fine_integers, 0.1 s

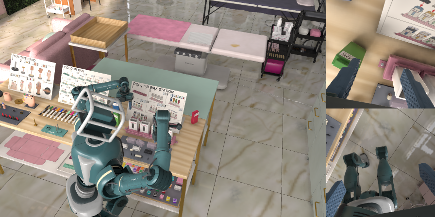R 311 -166 390, 0 0 -100, 0 -100 0, 110. L 360 493 154, 0 0 -100, 75 -66 0, 62. Base. Camera -165 -1052 1466, 37 68 -63, 89 -45 4
31069,-16626,38995,-31413,-3,8,11000,36040,49270,15354,-28617,-12929,24,6242,0,0,0

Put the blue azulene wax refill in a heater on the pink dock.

31065,-16636,38998,-31417,-3,4,11000,35163,55408,14988,-28259,-13466,-3,6092,-8,7,3
